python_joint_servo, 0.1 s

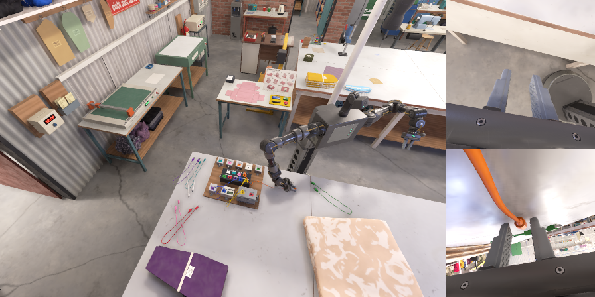R joints 62 87 -120 105 -5 33 -146, 313 -415 898, 25 77 -59, -95 32 0, 26. L joints 100 107 -74 127 -79 17 86, 336 523 1165, 46 -27 -85, -50 -87 0, 27. Torso joints 834. Base. Camera 975 -1215 2391, -64 17 -75, 26 96 -1
right.servo_j([1.082, 1.515, -2.091, 1.825, -0.093, 0.574, -2.543])
right.gripper.move(0.026)
left.servo_j([1.737, 1.869, -1.293, 2.222, -1.384, 0.305, 1.505])
left.gripper.move(0.027)
torso.move(0.834)
base.move(0.000, 0.000, 0.000)

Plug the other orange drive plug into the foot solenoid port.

right.servo_j([1.075, 1.509, -2.094, 1.821, -0.080, 0.569, -2.542])
right.gripper.move(0.003)
left.servo_j([1.737, 1.868, -1.294, 2.221, -1.384, 0.304, 1.505])
